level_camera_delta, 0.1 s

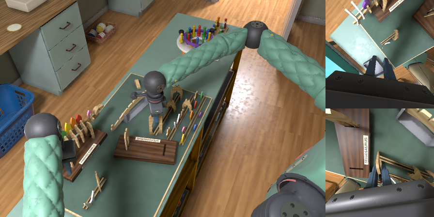R -30 946 816, 0 100 0, -17 0 99, 12. L -306 793 465, 0 100 0, 97 0 26, 20. Camera 1069, 0 73 68, 100 0 0

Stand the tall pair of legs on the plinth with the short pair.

R500500500500500500488 L500500500
